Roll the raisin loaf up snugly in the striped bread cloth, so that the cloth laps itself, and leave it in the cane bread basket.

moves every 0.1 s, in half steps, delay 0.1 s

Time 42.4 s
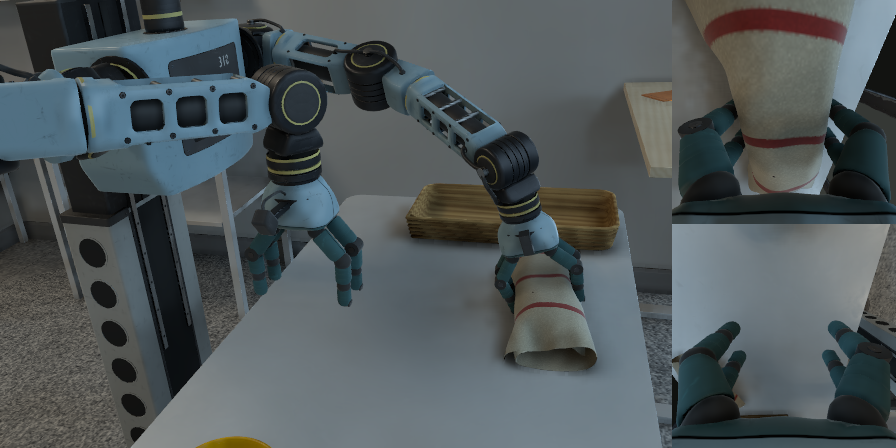C524 R485589411500600500407500536091t519447631i519554631m481554631r481446631e415527379 L569625454527596493593472475075t518546631i519454631m481456631r481549631e512549518

Lt500501500i500501500
Lt500499500i500503500m500502500r500497500
Lt500495500i500508500m500508500r500491501
Lt500491500i500513500m500512500r500486501
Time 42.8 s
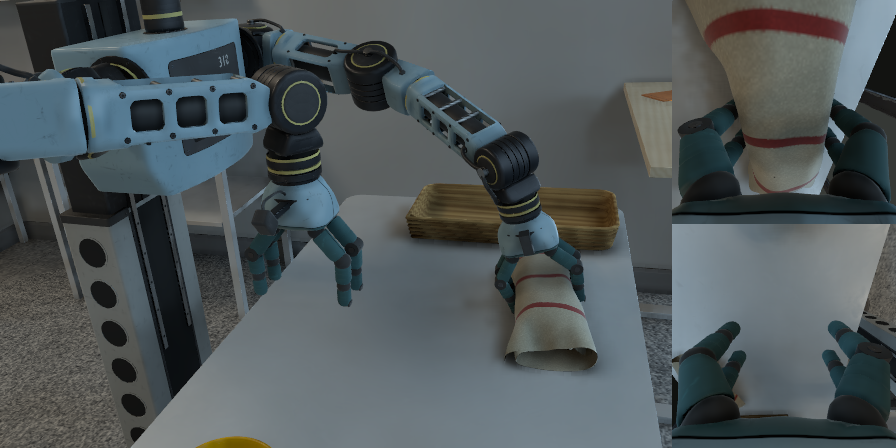C524 R485589411500600500407500537091t519447631i519554631m481554631r481446631e415527379 L569625454527596493593472475076t518547631i519455631m481456631r481549631e512549518

hold
Lm500513499
Li500513500r500487500
hold
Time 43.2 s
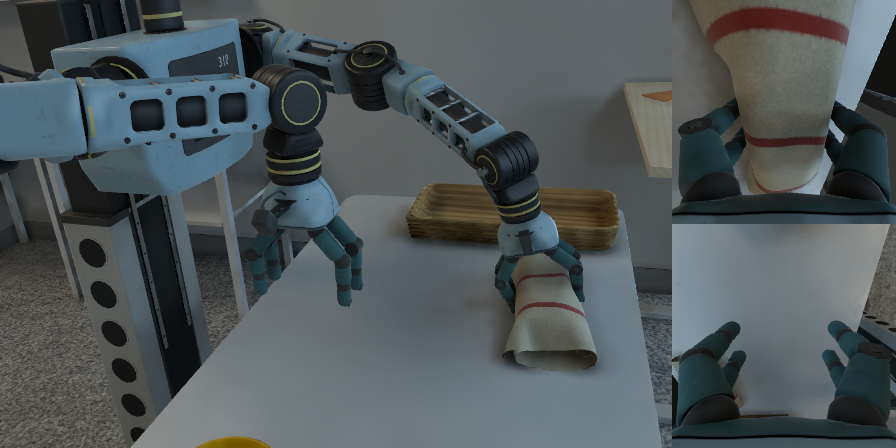C524 R485589411500600500407500536091t519447631i519554631m481554631r481446631e415527379 L569625454527596493593472475074t518546631i519455631m481456631r481547631e512549518

Lm500513500
hold
hold
hold
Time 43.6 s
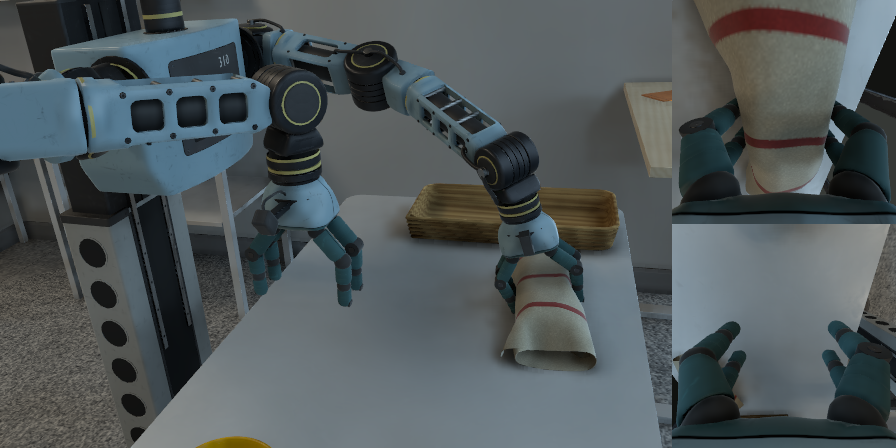C524 R485589411500600500407500536091t519447631i519554631m481554631r481446631e415527379 L569625454527596493593472475074t518546631i519455631m481456631r481547631e512549518

Lt500492500
hold
hold
hold
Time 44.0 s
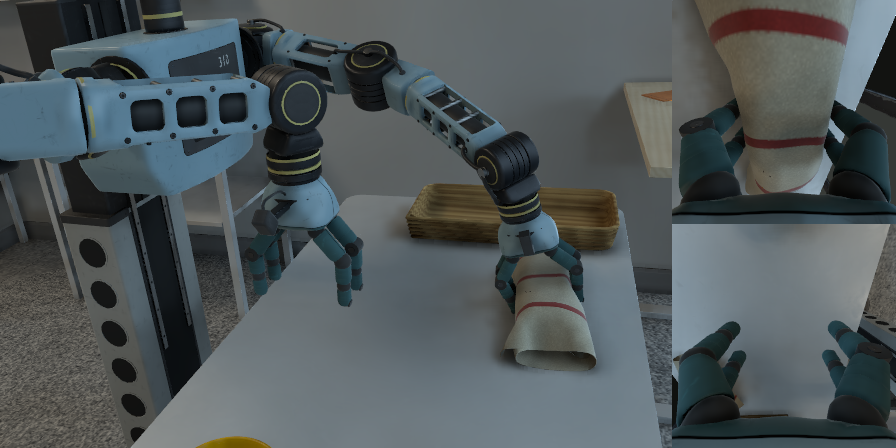C524 R485589411500600500407500536091t519447631i519554631m481554631r481446631e415527379 L569625454527596493593472475074t518546631i519456631m481456631r481547631e512549518

hold
hold
hold
hold
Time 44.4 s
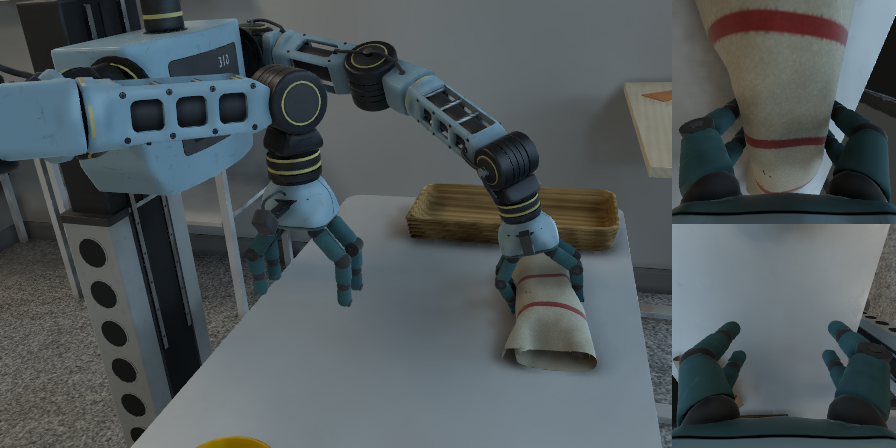C524 R485589411500600500407500536091t519447631i519554631m481554631r481446631e415527379 L569625454527596493593472475074t518546631i519456631m481456631r481547631e512549518

hold
hold
hold
L498476503
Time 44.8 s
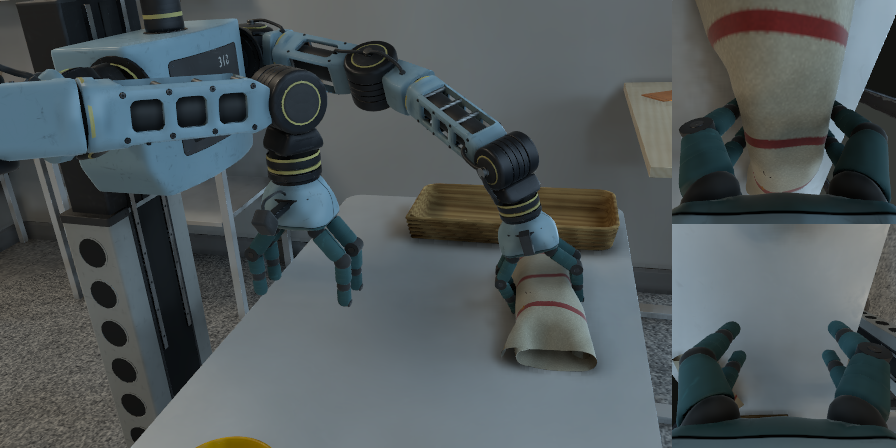C524 R485589411500600500407500536091t519447631i519554631m481554631r481446631e415527379 L569625454527596493593472475074t518546631i519456631m481456631r481547631e512549518

L498450503500504500500
L498414506500520500500
L499394516500540500500
L504398548500556500500e544422588
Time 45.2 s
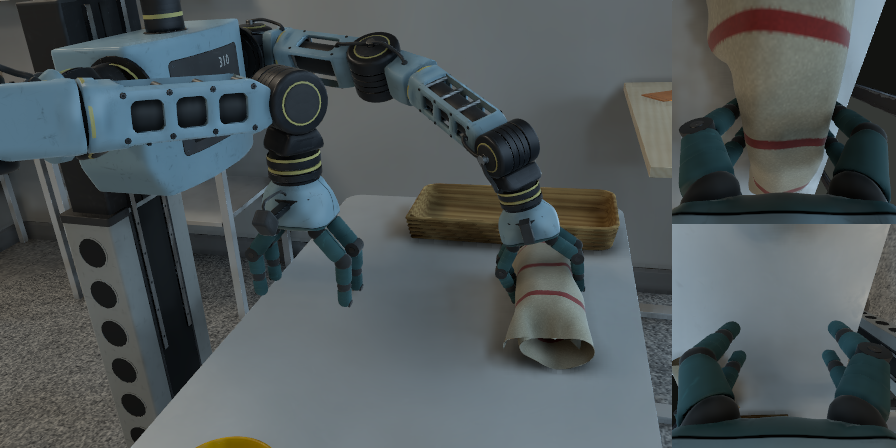C524 R485589411500600500407500536091t519447631i519554631m481554631r481446631e415527379 L569616454526596492591472469074t518545631i519455631m481456631r481547631e516541524

L508418585499564502500e546428618
L510448620499566502500e542450644
L512472643499566502500e530470655
L514490652499566502500e517494654
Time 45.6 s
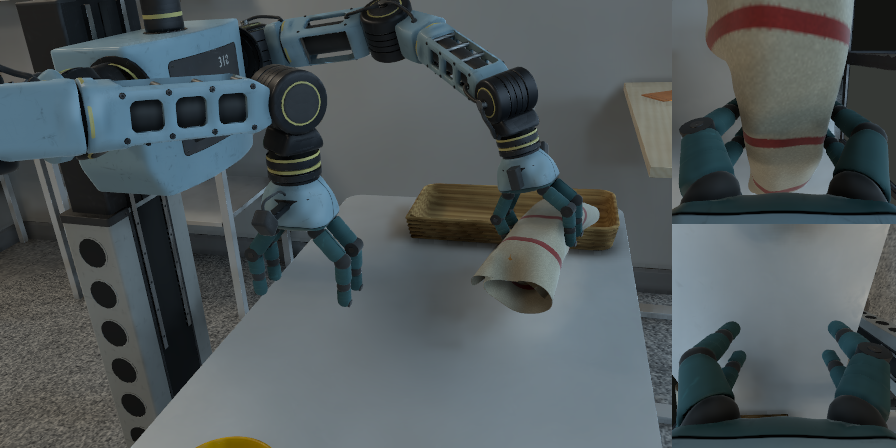C524 R485589411500600500407500536091t519447631i519554631m481554631r481446631e415527379 L571603469522596482573472437074t518546631i519456631m481456631r481547631e523530548

L514498652501566503500
L512502636501568503500
L510504620501570503500r500488500
L511504609502570501500
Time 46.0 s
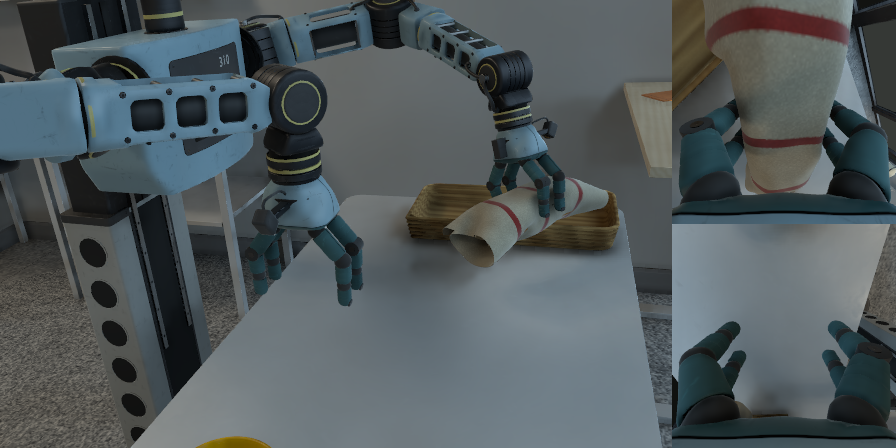C524 R485589412500600500407500536091t519447631i519554631m481554631r481446631e415527379 L573603494513596475542472414074t518546631i519456631m481456631r481546631e523532570

L511506606502568501500
L511504606500568500500
L508506602499566502500
L508504592500560500500
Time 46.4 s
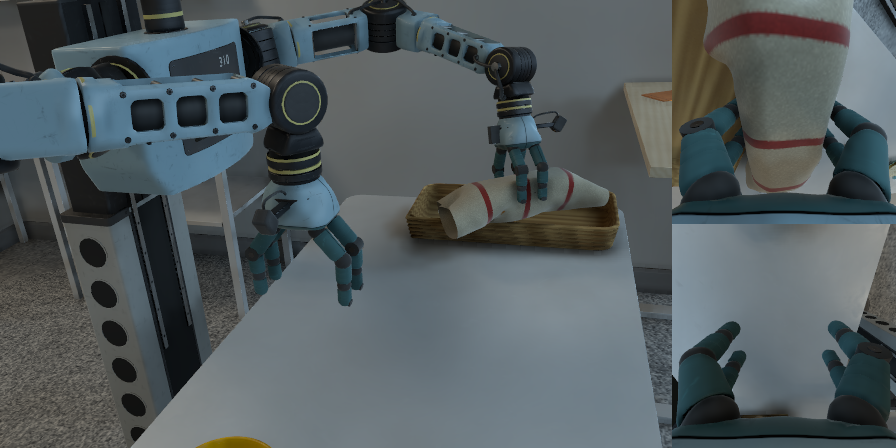C524 R485589412500600500407500536091t519447631i519554631m481554631r481446631e415527379 L575604512501596472503472404074t518546631i519456631m481455631r481546631e520536581

L508504578500552500500
L506504559502542501500
L504502544502532501500
L501500527502520501500
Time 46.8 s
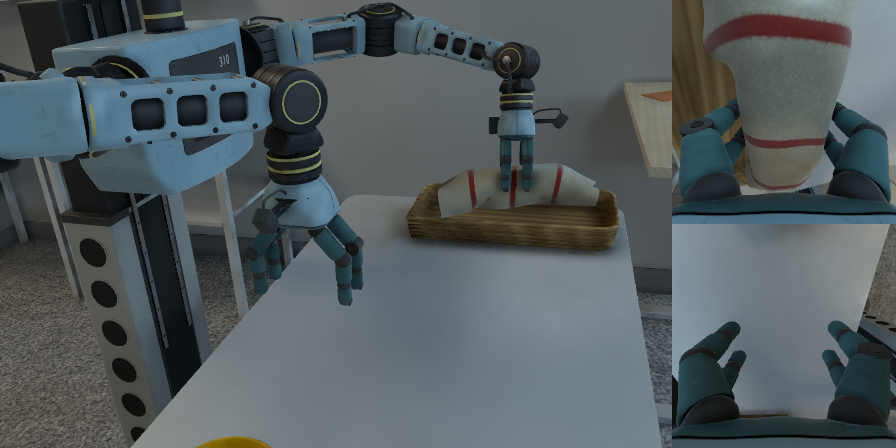C524 R485589412500600500407500537091t519447631i519554631m481554631r481446631e415527379 L576605525492596473474472408074t518546631i519456631m481455631r481546631e519538584

hold
hold
hold
hold
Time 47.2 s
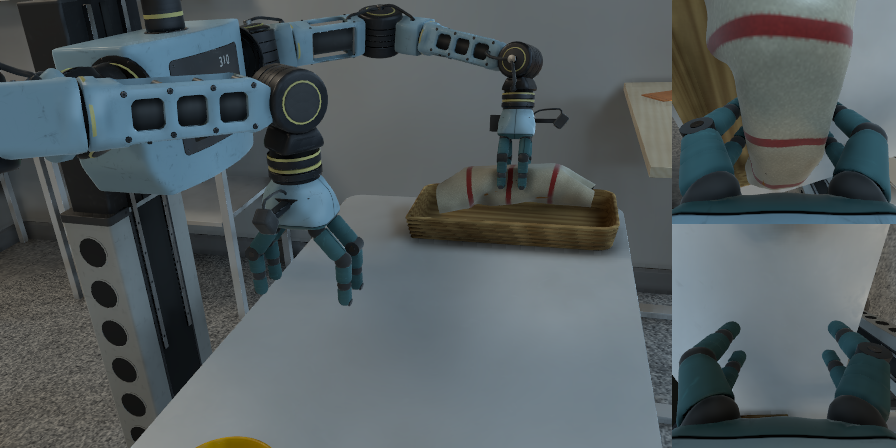C524 R485589412500600500407500536091t519447631i519554631m481554631r481446631e415527379 L576606527490596474468472410074t518546631i519456631m481454631r481546631e519539584

hold
hold
hold
hold
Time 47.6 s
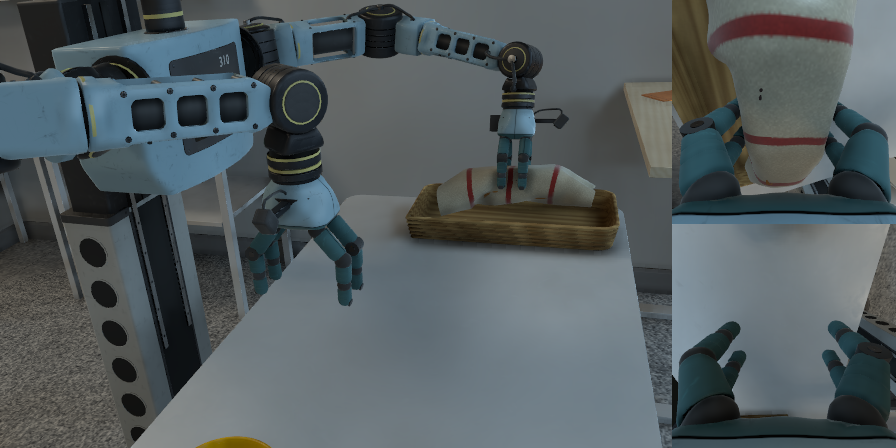C524 R485589412500600500407500536091t519447631i519554631m481554631r481446631e415527379 L576606527490596474468472409074t518547631i519456631m481454631r481546631e519539584

hold
hold
hold
hold
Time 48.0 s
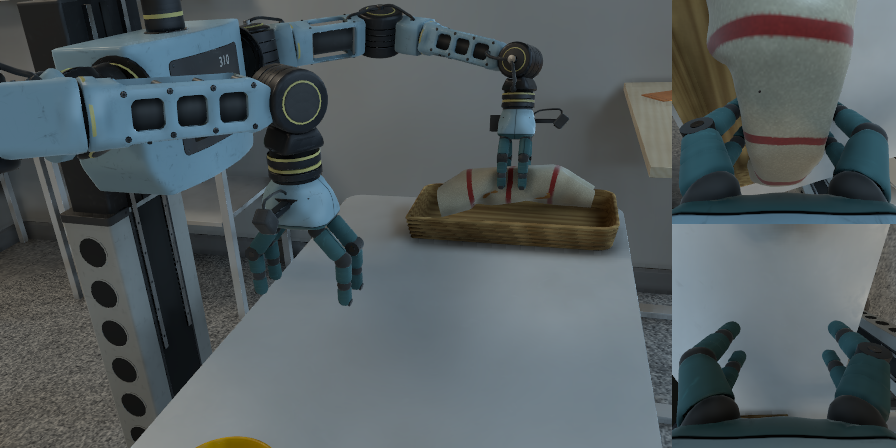C524 R485589412500600500407500536091t519447631i519554631m481554631r481446631e415527379 L576606527490596474468472409074t518547631i519456631m481454631r481546631e519539584

hold
hold
hold
hold
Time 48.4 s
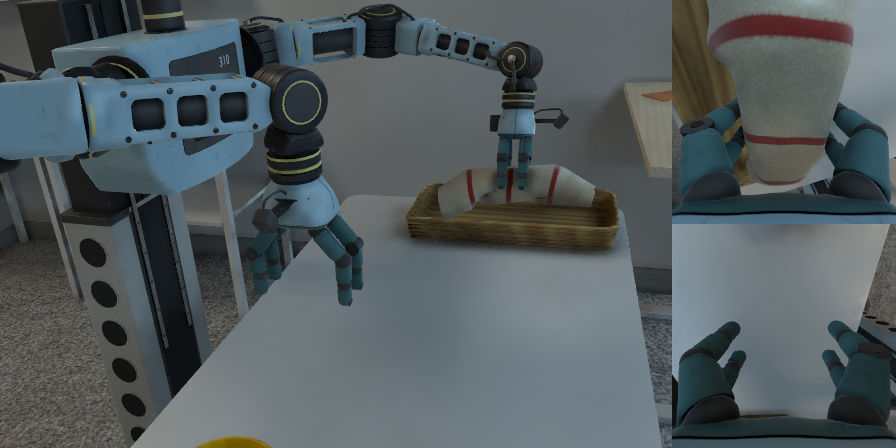C524 R485589412500600500407500536091t519447631i519554631m481554631r481446631e415527379 L576606527490596474468472409074t518547631i519457631m481454631r481546631e519539584

hold
hold
hold
hold
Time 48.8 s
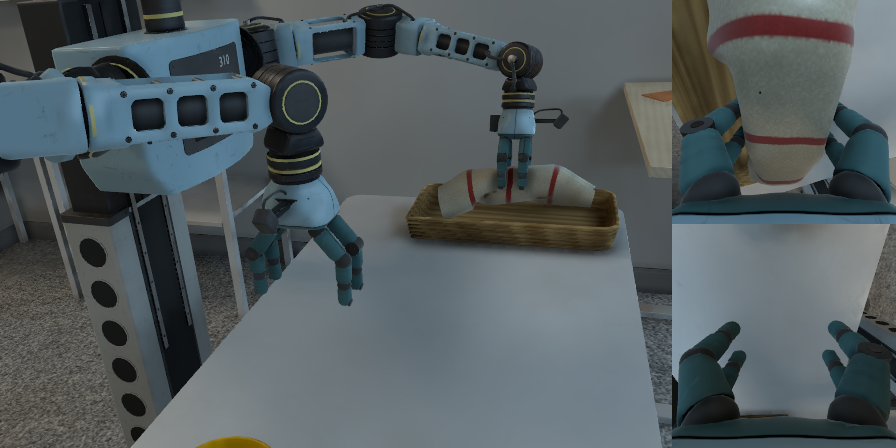C524 R485589412500600500407500536091t519447631i519554631m481554631r481446631e415527379 L576606527490596474468472409074t518547631i519457631m481454631r481546631e519539584

hold
hold
hold
hold
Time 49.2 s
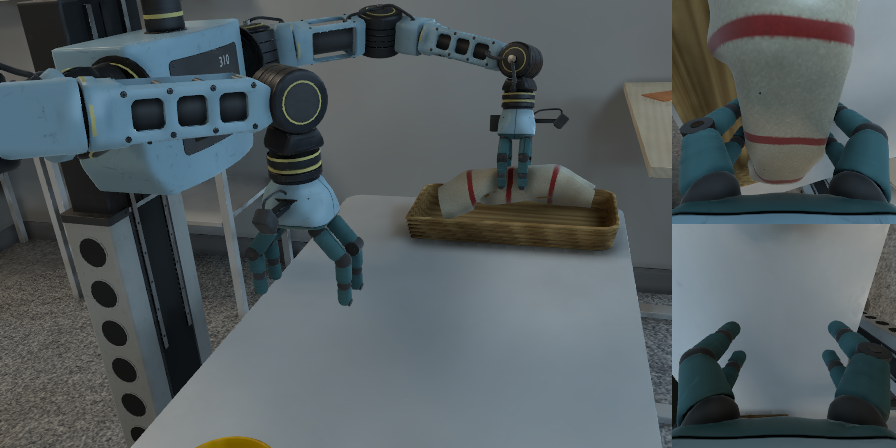C524 R485589412500600500407500536091t519447631i519554631m481554631r481446631e415527379 L576606527490596474468472409074t518547631i519457631m481453631r481546631e519539584

hold
hold
hold
hold
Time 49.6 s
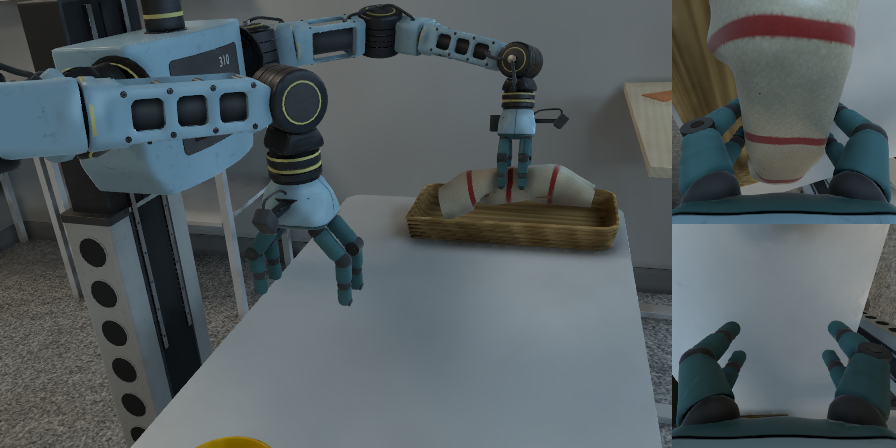C524 R485589412500600500407500536091t519447631i519554631m481554631r481446631e415527379 L576606527490596474468472409074t518547631i519457631m481453631r481546631e519539584

hold
hold
hold
hold
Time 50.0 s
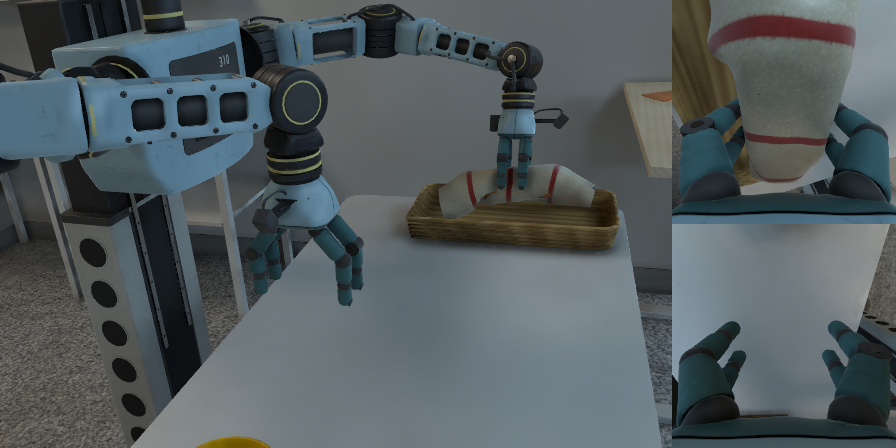C524 R485589412500600500407500536091t519447631i519554631m481554631r481446631e415527379 L576606527490596474468472409074t518547631i519457631m481453631r481546631e519539584

hold
hold
hold
hold
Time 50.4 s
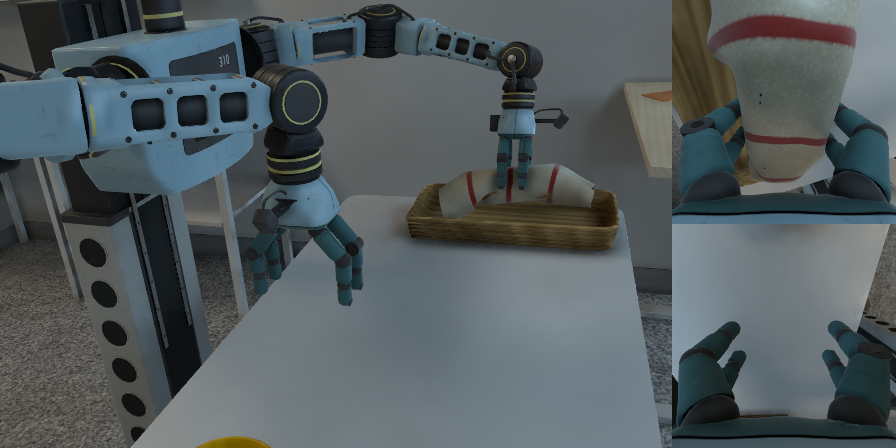C524 R485589412500600500407500536091t519447631i519554631m481554631r481446631e415527379 L576606527490596474468472409074t518547631i519457631m481453631r481546631e519539584

hold
hold
hold
hold
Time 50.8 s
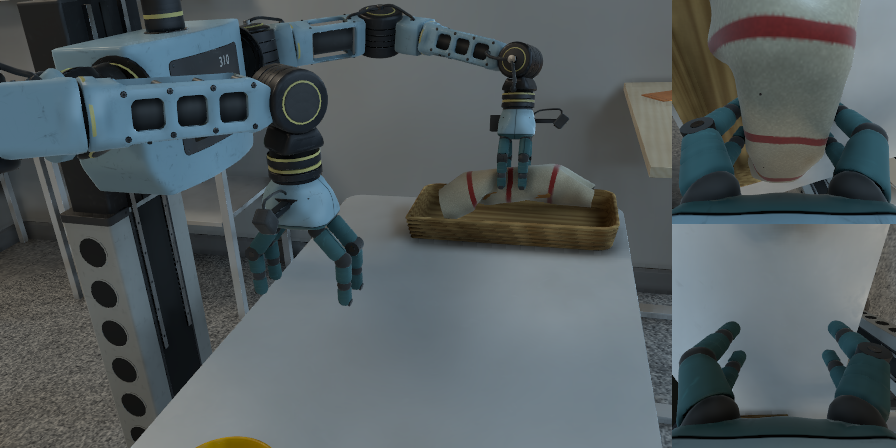C524 R485589412500600500407500536091t519447631i519554631m481554631r481446631e415527379 L576606527490596474468472409074t518547631i519457631m481453631r481546631e519539584

hold
hold
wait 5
L499516502
L499534502
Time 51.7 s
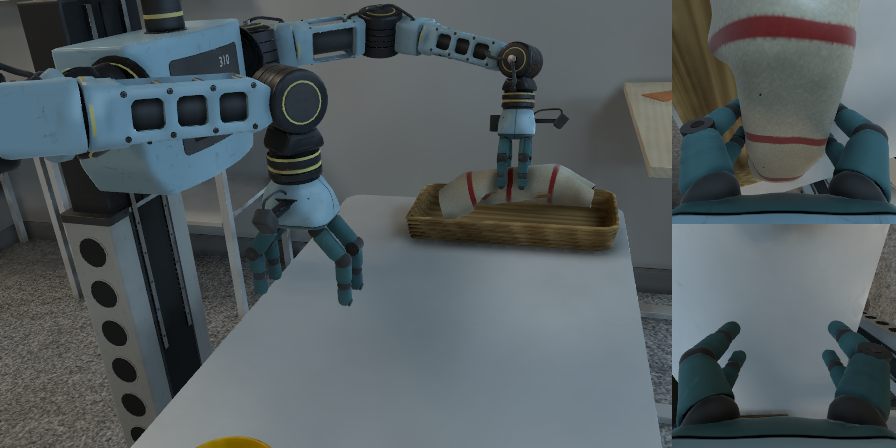C524 R485589412500600500407500536091t519447631i519554631m481554631r481446631e415527379 L576606527490596474468472409074t518547631i519457631m481453631r481546631e519539584

L498550506
L501552510499498497500
L501552520e502514497
L504548527e502518497
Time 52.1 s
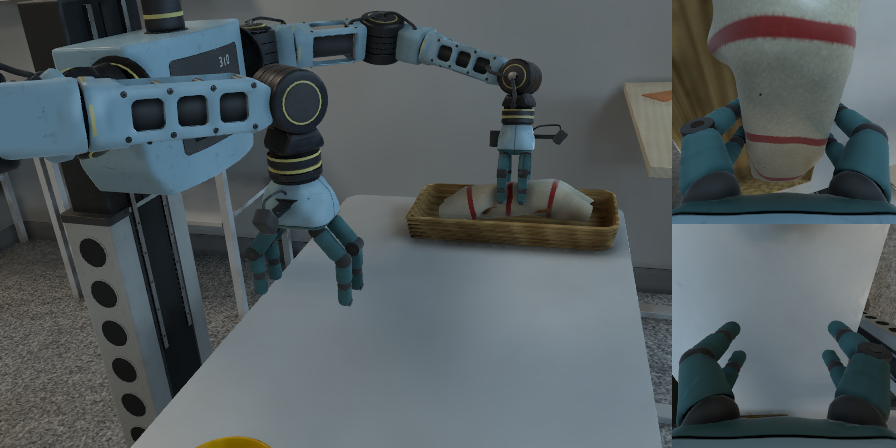C524 R485589412500600500407500536091t519447631i519554631m481554631r481446631e415527379 L577616529491596474469472409074t518547631i519457631m481453631r481546631e519542584

L505542528e499516497
L503534524
L500522517
L499510509
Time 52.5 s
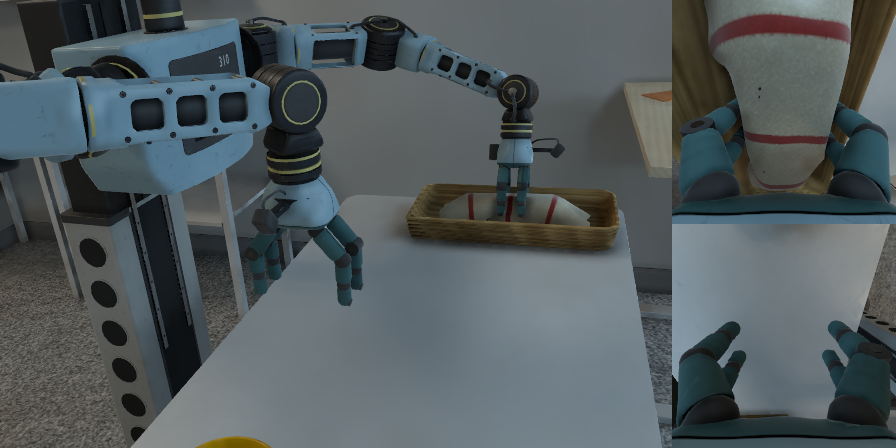C524 R485589412500600500407500537091t519447631i519554631m481554631r481446631e415527379 L578622533491596474469472409074t518547631i519457631m481454631r481546631e519545583

L499504504
hold
hold
hold
hold
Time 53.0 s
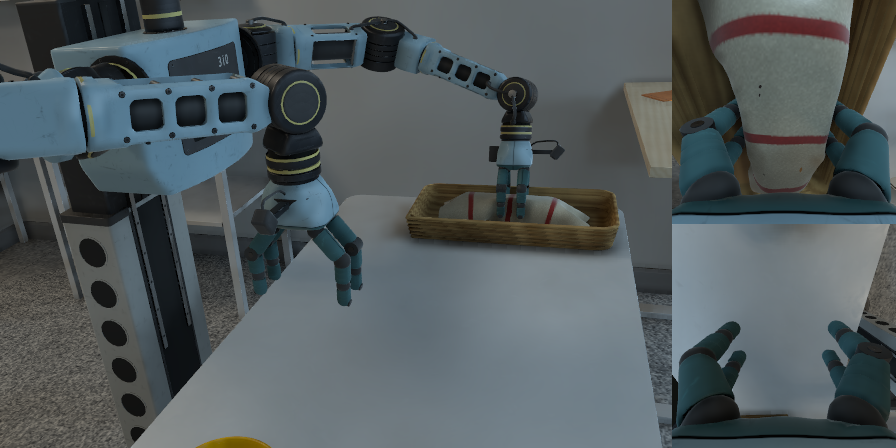C524 R485589412500600500407500536091t519447631i519554631m481554631r481446631e415527379 L578623533491596474469472409074t518547631i519457631m481455631r481546631e519545583

L499500502500500500500
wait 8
Lt500493501i500509500m500511500r500491501
Lt500501501i500498501m500500501r500501501
Lt500510501i500487501m500489501r500511501
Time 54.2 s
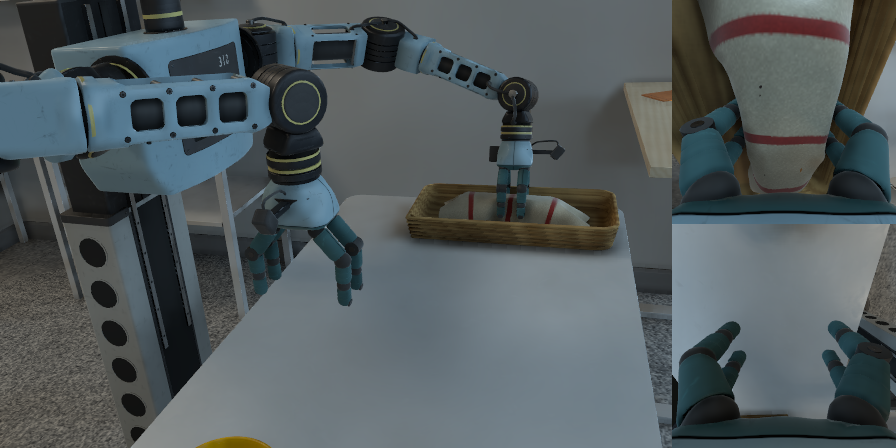C524 R485589412500600500407500536091t519447631i519554631m481554631r481446631e415527379 L578623534491596474469472409075t518548631i519456631m481455631r481546631e519545583

Lt500512500i500484500m500485500r500514500
Lt500511499i500485499m500486499r500513499
Li500492499m500492499r500507499
hold
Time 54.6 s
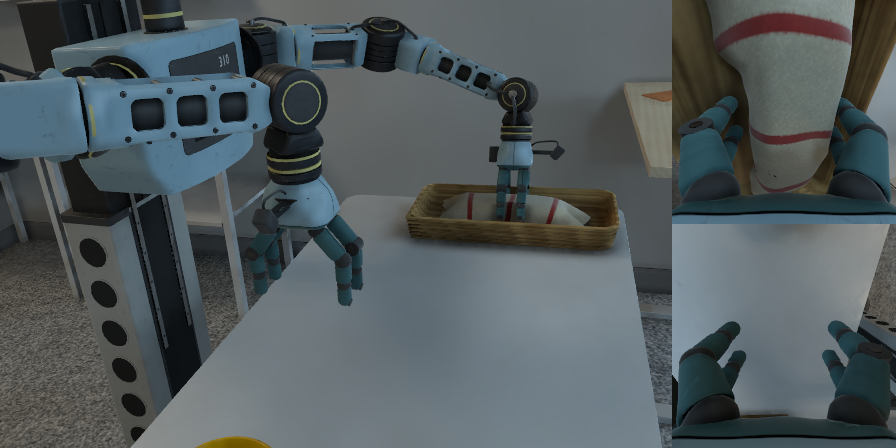C524 R485589412500600500407500536091t519447631i519554631m481554631r481446631e415527379 L578623534491596474469472409102t518560631i519441632m481441631r481560631e519545583

hold
L497486501r500500499
L497466501r500499500
L497436501
L496406499
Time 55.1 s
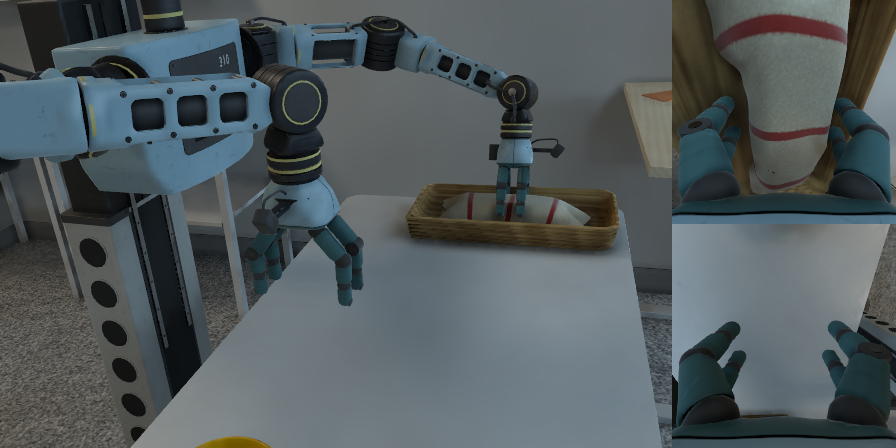C524 R485589412500600500407500536091t519447631i519554631m481554631r481446631e415527379 L578620534491596474469472409104t518560631i519440631m481440631r481560631e519543585

L485388504500502500500
L467382509
L447390517r500501500
L429402522
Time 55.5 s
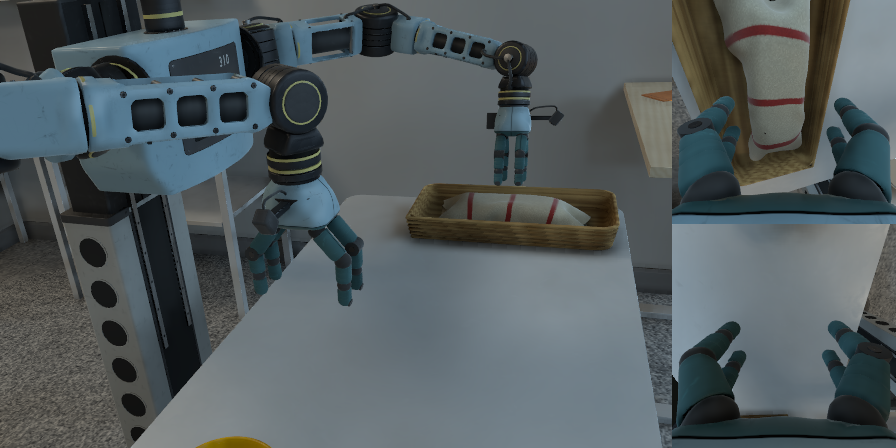C524 R485589412500600500407500536091t519447631i519554631m481554631r481446631e415527379 L575601534492596474468473409104t518560631i519440631m481440631r481560631e515536592

L426420525
L432436522
L451458515501500503500
L473478508
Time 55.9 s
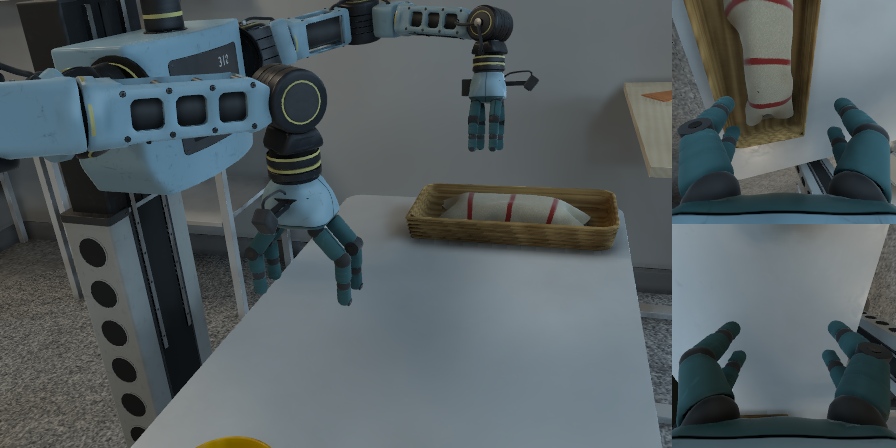C524 R485589412500600500407500536091t519447631i519554631m481554631r481446631e416527379 L563587538493596474468473409104t518560631i519440631m481440631r481561631e507533602

hold
hold
hold
hold
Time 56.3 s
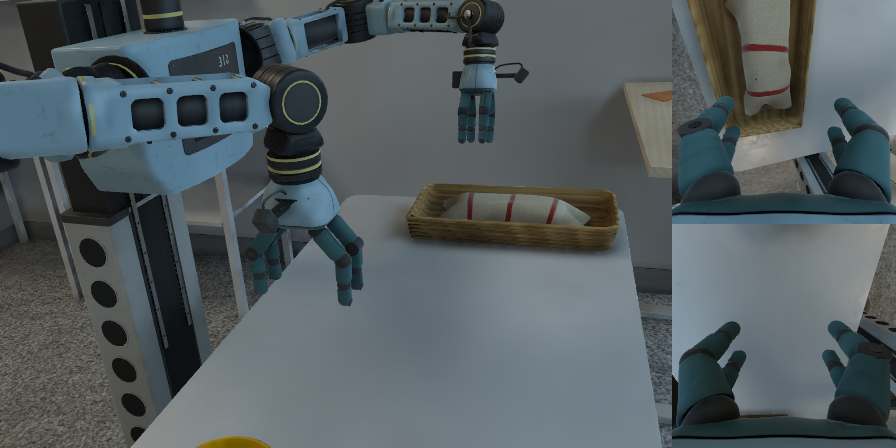C524 R485589412500600500407500536091t519447631i519554631m481554631r481446631e416527379 L561586539492596474468473409104t518560631i519440631m481440631r481561631e507533603

hold
hold
L498500499
hold
L497498498
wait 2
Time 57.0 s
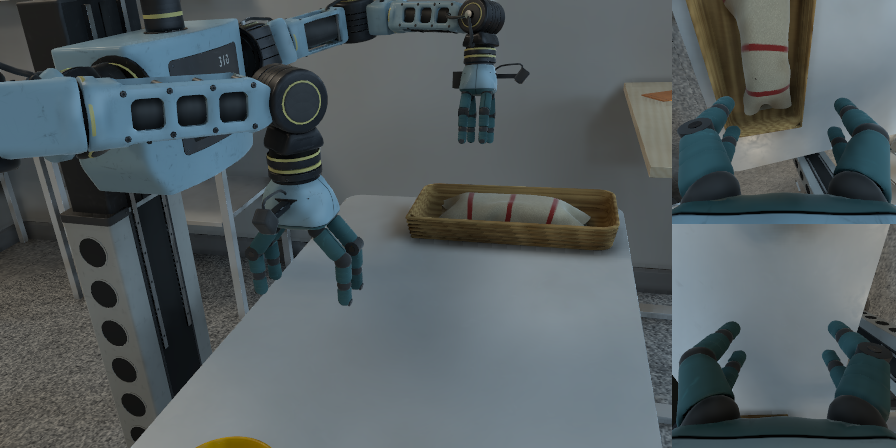C524 R485589412500600500407500536091t519447631i519554631m481554631r481446631e416527379 L561586538491596474468473409104t518560631i519440631m481440631r481561631e507533602

hold
hold
hold
hold
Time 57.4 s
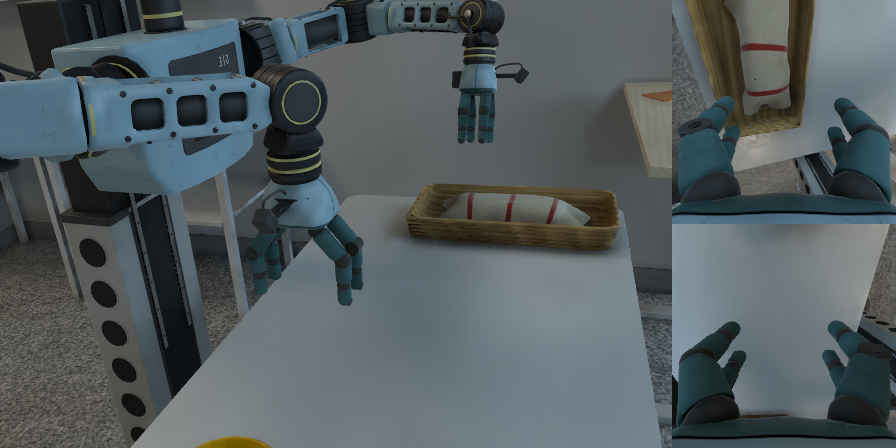C524 R485589412500600500407500536091t519447631i519554631m481554631r481446631e416527379 L561586538491596474468473409104t518560631i519440631m481440631r481561631e507533602

hold
hold
hold
hold
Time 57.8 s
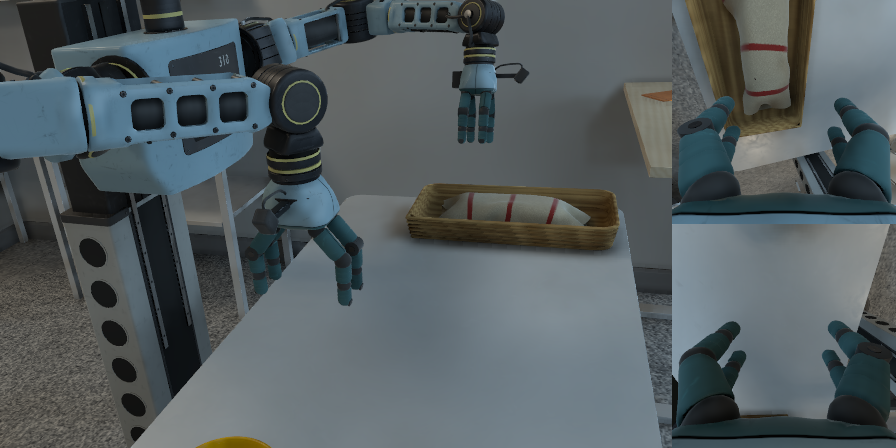C524 R485589412500600500407500536091t519447631i519554631m481554631r481446631e416527379 L561586538491596474468473409104t518560631i519440631m481440631r481561631e507533602

done
